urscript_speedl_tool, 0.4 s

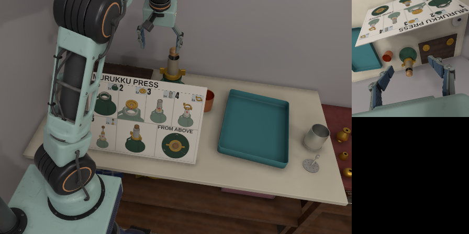R -15 612 873, 2 97 23, -99 -1 13, 110. Base. Camera 964, 5 75 67, 100 -6 0

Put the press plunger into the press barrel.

halt
